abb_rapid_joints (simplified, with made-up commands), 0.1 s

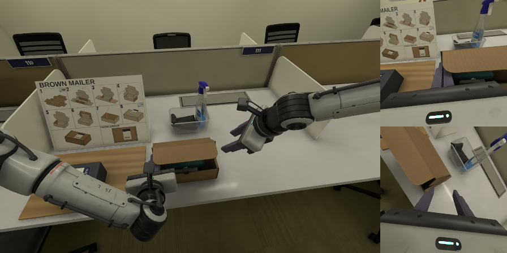R joints 118 48 -140 117 65 -33 28, 512 -195 921, 46 24 -85, 74 -63 22, 61. L joints 79 14 -129 111 4 -93 131, 513 67 868, 90 3 -43, 5 -100 4, 2. Torso joints 394. Base. Camera 151 -10 1366, 71 -9 -70, -13 -99 0
T_ROB_R: MoveAbsJ [118.0,48.2,-140.5,117.2,64.5,-32.9,28.4], v10, fine, tool0;
T_ROB_R: g_MoveTo 60.8;
T_ROB_L: MoveAbsJ [79.2,13.6,-128.5,111.2,4.1,-92.9,131.0], v10, fine, tool0;
T_ROB_L: g_MoveTo 2.0;
Set_torso [393.7];
Set_base [0.0,0.0,0.0];

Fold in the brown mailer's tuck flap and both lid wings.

T_ROB_R: MoveAbsJ [118.9,44.8,-134.3,110.5,90.1,-42.0,-1.2], v300, fine, tool0;
T_ROB_R: g_MoveTo 62.4;
T_ROB_L: MoveAbsJ [78.9,13.5,-128.7,111.0,3.8,-93.1,131.2], v20, fine, tool0;
T_ROB_L: g_MoveTo 0.0;
Set_torso [394.6];
